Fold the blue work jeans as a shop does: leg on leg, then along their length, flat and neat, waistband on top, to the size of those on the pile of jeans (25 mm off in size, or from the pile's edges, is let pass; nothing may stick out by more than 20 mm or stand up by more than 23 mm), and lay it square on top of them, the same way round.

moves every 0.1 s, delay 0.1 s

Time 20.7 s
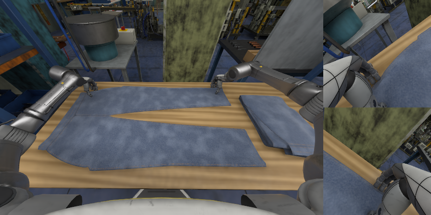C548 R599627406500600500500500600053t513515634i525584636m506584635r489585631e632562301 L379627399500600499500499400052t513484634i525416636m506416635r489415631e369590287 E500549

R500502496i500495500m500495500r500495500 L501501496t501496500i500506500m500505500r500505500
R500502496t501504501i500494500m500495500r500495500 L501501496t501496500i500506500m500505500r500505500
R500502496t501504501i500494500m500495500r500495500 L500501496t501496500i500506500m500505500r500505500
R499502496t501504500i500494500m500495500r500495500 L500501496i500506500m500505500r500505500
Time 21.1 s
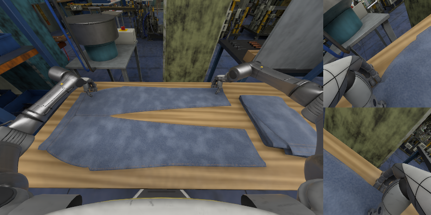C548 R599627405500600500500500600042t513519634i525577636m506578635r489578631e632562300 L379627397500600500500500400041t514479634i525422636m506422635r489422631e368590285 E500549

R499502496t501505500i500494500m500495500r500495500 L501501496t500497501i500506500m500505500r500505500
R499502496t501505500i500494500m500495500r500495500 L501501496t501497501i500507500m500505500r500505500
R500502496i500494500m500495500r500495500 L500501496t501496501i500507500m500505500r500505500
R500502496t501505500i500494500m500495500r500495500 L500502496t501495500i500507500m500505500r500505500
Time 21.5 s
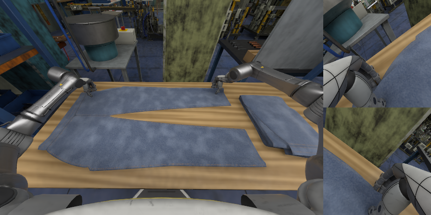C549 R599627403500600500500500600030t514524634i525570636m506571636r489572631e633561300 L379627396500600500500500400030t514475634i525429636m506429635r489428631e367590284 E500549

R499502496t501505500i500494500m500495500r500495500 L500502496t501494500i500508499m500505500r500505500
R499502496t501505500i500493500m500494500r500495500 L500502496t501494500i500508499m500505500r500505500
R500503496t501505500i500493500m500494500r500495500 L501502496t501494500i500507500m500506500r500505500
R500503496t501505500i499493499m500494499r500495500 L501502496t501493500i500506500m500506500r500505500
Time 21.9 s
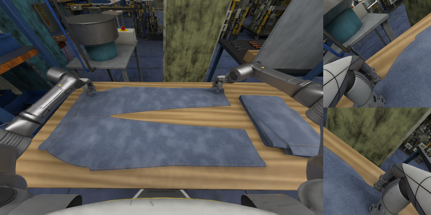C548 R599627402500600500500500600020t515529634i525564636m506566636r489566631e634561299 L378627395500600500500500400019t515471635i525436636m506434636r489434631e367590283 E500549

R500502496t501505500i499492499m500494499r500495500 L501502496t501493499i499508499m500506499r500505500
R500503496t501505500i500493499m500495500r500494500 L500503496t501493499i499509498m500506499r500505500
R499503496t501505500i500494499m500496500r500494500 L500503496t501493500i499509498m500506500r500505500
R499503496t501505500i500494499m500495500r500494500 L500503496t500498500i499504499m500505500r500506500
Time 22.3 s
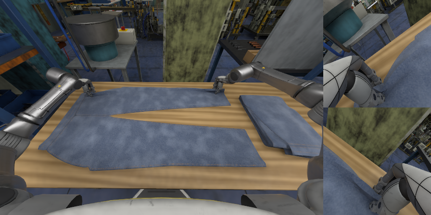C548 R599627401500600500500500600007t516534634i525555636m506558635r489559632e634561298 L378627394500600500500500400008t516465635i526442637m506441636r489441632e366590282 E500549

Rt501506500m500495500r500494500 Lm500506500r500506500
R500503498t501506500m500495500 Lt501489497i498508497m500504498r500506500
Rt501510497i498493497m500497498 Lt503471489i496518493m499508495
Rt503528489i495485493m499491495 L500503498t506457479i494526488m499511492
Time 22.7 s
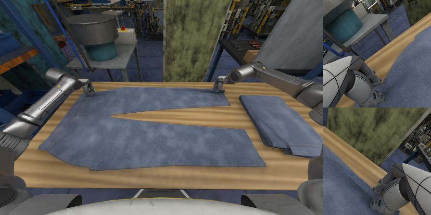C548 R599627401499600500500500600002t516536635i526553635m507555637r489552632e635560298 L379627393500600500500500400003t516464635i526444636m507445636r489448632e366590282 E500549

Rt506543478i492477488m499486492 Lt506455475i492527486m499513492
Rt507547474i492476486m499485491 Lt506455475
Rt507546475m500486492 Lt506456475
R500502498t506545475 Lt506456475i492528485m499513493
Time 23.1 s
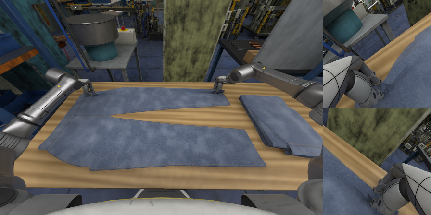C548 R599627401499600500500500600000t517539634i525553635m504552635r489552632e635560298 L379626393500600500500500400000t517460634i526444636m507445635r489449632e366590282 E500549

R500499498t506544476 L500501498t506456475
R499494497t506544475i492473485 L500497497t506456475m500513493
R499488495t506544475 L499491495t506457476
R500482493t506544475 L499485494t506458476
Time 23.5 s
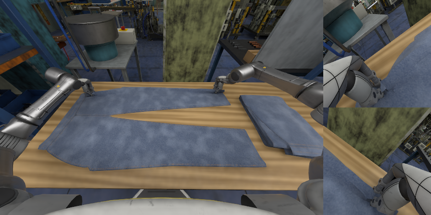C549 R599626399499600500500500600000t517540634i525554636m507553635r489552632e635560297 L379626392500600500500500400000t517458633i526444636m505448634r489450631e365590281 E500549

R501477492t506544475 L500480493t506458476
R500475492t506544475 L500478493t506458476
R501474491t506544475 L499478492t506458476
R500475490t506544475 L499478492t506458476m499512493
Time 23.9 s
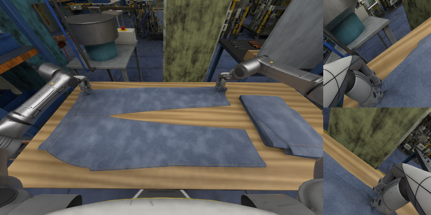C549 R599618397500600500500500600000t517540634i525554636m507553635r489552632e638555294 L379619390500600500500500400000t517457633i526443636m506447634r489449632e363587280 E500549

R501476488t506544475 L500480490t506458476
R501477486t506544475 L500480488t506458476
R501477485t506544475 L500480487t506458476
R500477485t506544475 L500480487t506459476m497513493
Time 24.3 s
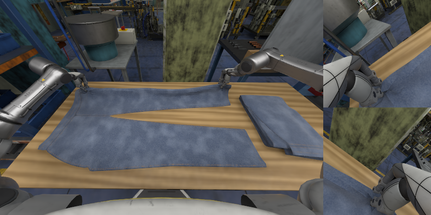C549 R599608392500600500500500600000t517540634i525554636m507553635r489552632e640550290 L379610386500600500500500400000t517457633i526444636m508447634r489449632e361583277 E500549

R500477485t506544475 L499480488t506459476
R501477485t506544475 L499480487t506459476i491529485
R501479483500500500500t506544475 L499481486500500500500t506459476
R501480481501500500500t506544475 L500482485501500500500t506459476
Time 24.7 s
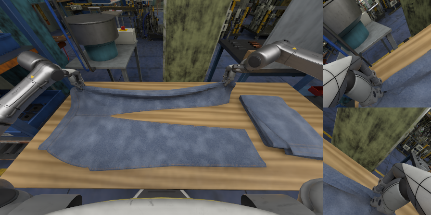C549 R599599386500600500500500600000t517540634i525554636m507553635r489552632e643545286 L379603381500600500500500400000t517456633i526444636m505447635r489449632e358579274 E500549

R500483479502500500500t506543475 L500484483502500500500t506459476
R500484477503500500500t506543475 L500484482503500500500t506459476
R501485476503500500500t506544475 L499486481503500500500t506459476
R501486477503500500500t506543475 L499486481503500500500t506459476e492492483
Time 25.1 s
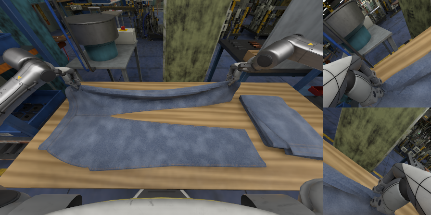C549 R599592378500600504500496600000t517540634i525554636m507553635r489552632e647540279 L379597375500600504500504400000t517457633i526444636m505447635r489449632e354577268 E500549

R501487480503500501500t506543475 L499488482503500500500t506459476e493493484
R501489482t506544475 L499489485503500500500t506459476e494494485
R501491486501500500500t506543475 L500492489t506459476
R501494491501500500500t506543475 L500493492501500500500t506459476
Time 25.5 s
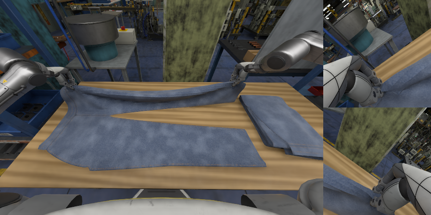C549 R599588371500600508500492600000t517540634i525554636m507554635r489552632e649535270 L379593369500600508500508400000t517457633i526444636m505447635r489449632e351574261 E500549

R501496495t506543475 Lt506459476
Rt506543475 L499498498t506459476
Rt506543475 Lt506459476
Rt506543475 Lt506459476
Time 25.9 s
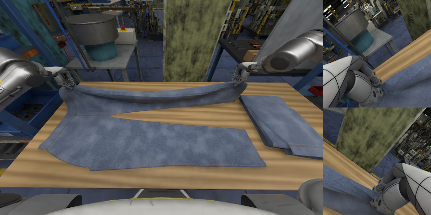C549 R599586369500600509500491600000t517540634i525554636m507554635r489552632e650533268 L379591368500600509500509400000t517457633i526444636m505447635r489449632e350573259 E500549

R500499499t506543475 Lt506459476
Rt506543475 Lt506459476
Rt506543475 Lt506459476
Rt506543475 Lt506459476
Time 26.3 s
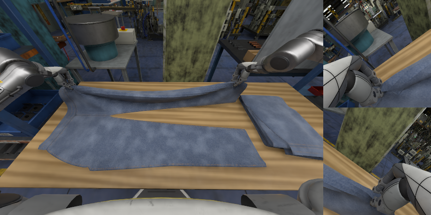C549 R599586369500600509500491600000t517540634i525554636m507554635r489552632e650534268 L379591368500600508500508400000t517457633i526444636m505447635r489449632e350573259 E500549

Rt506543475 Lt506459476
Rt506543475 Lt506459476
Rt506543475 Lt506459476
Rt506543475 Lt506459476
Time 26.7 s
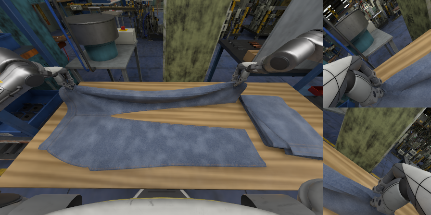C549 R599586369500600509500491600000t517540634i525554636m507554635r489552632e650534268 L379591368500600508500508400000t517457633i526444636m505447635r489449632e350573259 E500549

Rt506543475 Lt506459476
Rt506543475 Lt506459476
Rt506543475 Lt506459476
Rt506543475 Lt506459476
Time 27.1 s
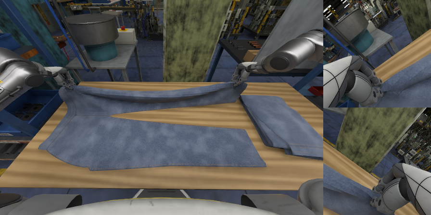C549 R599586369500600509500491600000t517540634i525554636m507554635r489552632e650534268 L379591368500600508500508400000t517457633i526444636m505447635r489449632e350573259 E500549

Rt506543475 Lt506459476
Rt506543475 Lt506459476
Rt506543475 Lt506459476 B499500500
Rt506543475 Lt506459476 B491500500
Rt506543475 Lt506459476 B476500500
Rt506543475 Lt506459476 B460500500
Rt506543475 Lt506459476 B449500500
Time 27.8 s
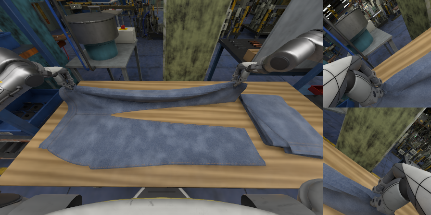C549 R599587368500600508500492600000t517540634i525554636m507554635r489552632e650533266 L379592367500600508500508400000t517456633i526444636m505447635r489449632e350573256 E500549

Rt506543475 Lt506459476 B442500500
Rt506543475 Lt506459476 B441500500
Rt506543475 Lt506459476 B446500500
Rt506543475 Lt506459476 B456500500
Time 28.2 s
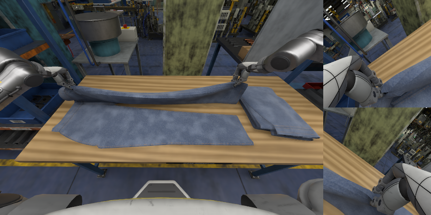C548 R599586368500600509501491600000t517540634i525554636m507554635r489552632e650533265 L379591367500600509500509400000t517456633i526444636m505447635r489449632e350573256 E500549

Rt506543475 Lt506459476 B470500500
Rt506543475 Lt506459476 B485500500
Rt506543475 Lt506459476
Rt506543475 Lt506459476
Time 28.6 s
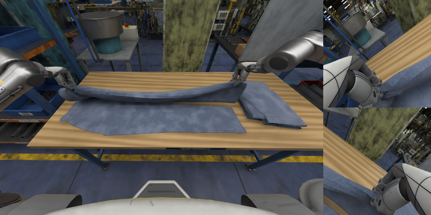C548 R599586370500600509500491600000t517540634i525554636m507554635r489552632e650534270 L379591369500600509500509400000t517456633i526444636m505447635r489449632e351573261 E500549

Rt506543475 Lt506459476
Rt506543475 Lt506459476
Rt506543475 Lt506459476
Rt506543475 Lt506459476
